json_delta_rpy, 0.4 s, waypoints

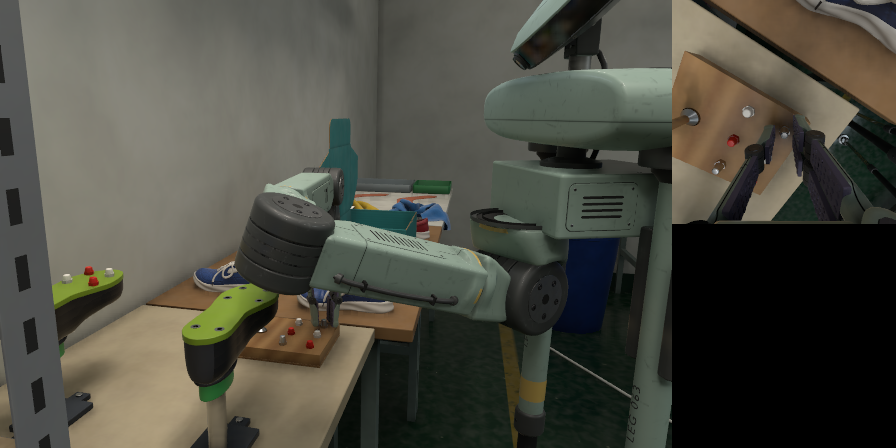R 477 -246 48, 0 0 -100, -99 -16 0, 21. Camera 568 680 420, -12 -97 -21, -99 12 0

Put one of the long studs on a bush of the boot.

{"arm": {"position": {"x": 0.0, "y": 0.1, "z": -8.0}, "rotation": {"roll": 0.0, "pitch": 0.0, "yaw": -0.5}}}
